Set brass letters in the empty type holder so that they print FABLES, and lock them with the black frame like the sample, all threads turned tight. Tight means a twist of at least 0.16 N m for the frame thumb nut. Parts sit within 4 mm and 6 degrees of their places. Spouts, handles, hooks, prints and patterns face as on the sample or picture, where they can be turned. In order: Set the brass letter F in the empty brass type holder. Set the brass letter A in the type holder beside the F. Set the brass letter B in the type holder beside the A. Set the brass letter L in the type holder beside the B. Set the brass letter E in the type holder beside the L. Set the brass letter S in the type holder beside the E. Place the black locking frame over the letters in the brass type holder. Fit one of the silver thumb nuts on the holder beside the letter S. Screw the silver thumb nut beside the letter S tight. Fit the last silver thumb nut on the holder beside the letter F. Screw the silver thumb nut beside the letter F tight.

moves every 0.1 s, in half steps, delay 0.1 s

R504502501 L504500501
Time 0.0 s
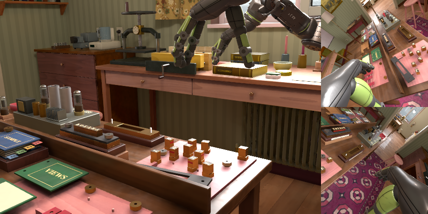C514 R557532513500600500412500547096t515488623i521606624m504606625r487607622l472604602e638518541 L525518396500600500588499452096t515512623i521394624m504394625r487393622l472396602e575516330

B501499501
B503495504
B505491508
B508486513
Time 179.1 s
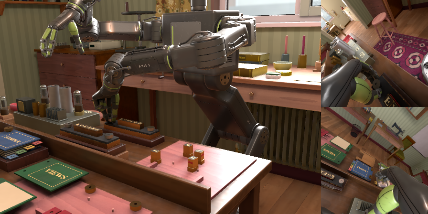C514 R422521518500600500426500432096t515488623i521606624m504606625r487607622l472604602e423506603 L454582528500600500544500410019t515469624i523432627m507438625r490458556l478459551e532525480

L508504503498606498500t501489497i500512497m499505498
L512504502498614498500
L516504501499616496500i501514497
L523504498497616495500t502492498e411478593
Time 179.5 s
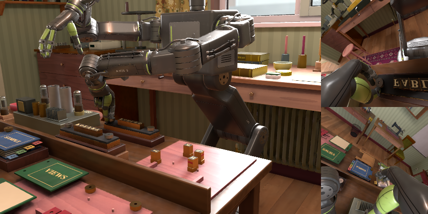C514 R421521518501600500426500432096t515488623i521606624m504606625r487607622l472604602e423506603 L451582530498600501468500405011t515463623i520432626m506443623r490457556l478458551e515527495

L526502491495614495500e425476596
L528502479493596495500e442476581
L530502471491574492500i504506498m500501500e462482562
L514502478494544497500t504498500
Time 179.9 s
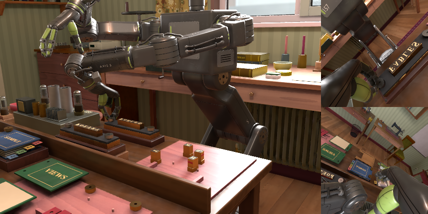C514 R423520518500600499427500432096t515488623i521606624m504606625r487607622l472604602e424506602 L454582531500600502415501447004t507460621i523439625m506443623r490457556l478458551e504523510

Lt509496500i500506499m500502500
Li500506499
hold
Lt511495500i499508498m500501500
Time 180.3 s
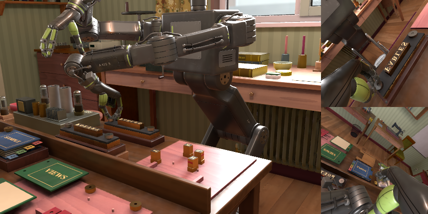C514 R422521518500600500427500432096t515488623i521606624m504606625r487607622l472604602e424506602 L454582531501600502411502454003t505459621i524439626m506445623r490457556l478458551e502523513

L505502485496492501500t510499500i499505498m500499500r500501502l500501501
L505502485496484501500t510507502i500499499m501493501r500503503l501501503
L503500484496462501500t509513503i500495500m501488502r500502508l501503506
L503494484494438501500t510513503i500494500r500501505l501502505
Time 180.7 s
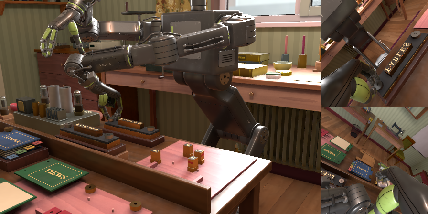C514 R422521518500600500426500432096t515488623i521606624m504606625r487607622l472604602e424506602 L454582530501600501415501447010t506464622i524437625m506441624r490459559l478459553e503523512

L506492489496416499500t510509502i500495500m500494501r500500503l500501503
L505492497498402502500t505504500i500498500r500500502l500500502e563504414
L502496500498394502500t501501500e575504412
L502498500498392502500t499499500i500501500r500500502l500500502
